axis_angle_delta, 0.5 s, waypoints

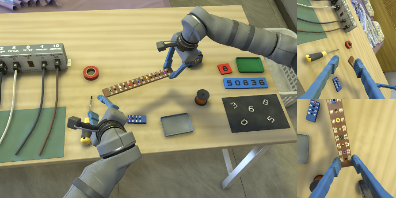R 676 -107 114, 17 15 -98, 99 -6 16, 29. L 600 212 216, 81 -13 -57, 28 -76 59, 40. Camera 175 340 942, 44 -31 -84, -52 -86 5

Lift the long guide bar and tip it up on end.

right position: 3.7 6.6 6.2; rotation: 0.44 -0.77 0.47 28.5; gripper: 1.6
left position: 1.4 -3.9 -2.6; rotation: 0.77 -0.48 -0.42 42.1
